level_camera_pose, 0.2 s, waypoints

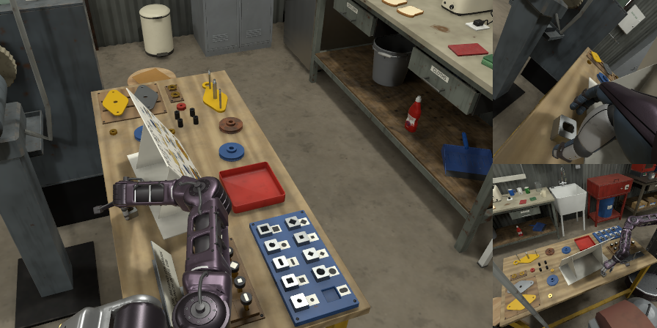R -351 972 944, -5 99 14, -32 -15 94, 54, tips 13 4 105, 20 70 105, 5 71 105, -8 34 55, -18 33 50. Base. Camera 1843, 0 65 76, 100 -1 0
R412743486495599514468485594054t500500500i500500500m500500500r500500500l500500500 B500500500

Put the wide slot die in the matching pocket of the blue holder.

R412743487499600504467496594047t500504500i500497500m500495499
